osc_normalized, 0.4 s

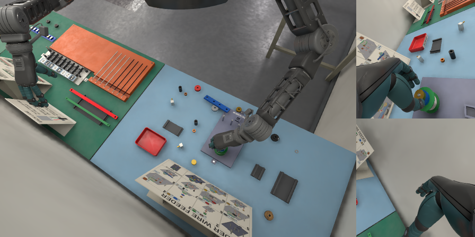R 405 -467 411, 0 0 -100, 100 0 0, 96, tips 15 -12 123, 21 106 124, 4 106 125, -13 107 122. L 490 150 97, 1 1 -100, -16 99 1, 34, tips 15 -21 124, 23 -71 125, 6 -71 125, -10 -40 62. Base. Camera 751 64 974, -40 -12 -91, -6 99 -10

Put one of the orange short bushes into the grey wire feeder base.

[0.000, 0.000, 0.000, 0.000, 0.000, 0.000, -1.00, 0.000, 0.000, 0.000, 0.000, 0.000, 0.000, 0.000, 0.000, 0.000, 0.000, 0.000, 0.000, -0.437, -0.249, 0.037, -0.003, -0.007, 0.065, 0.31, 0.000, 0.000, 0.000, 0.000, 0.000, 0.000, 0.000, 0.000, 0.000, 0.000, -0.002, 0.006, 0.000, 0.000, 0.000]
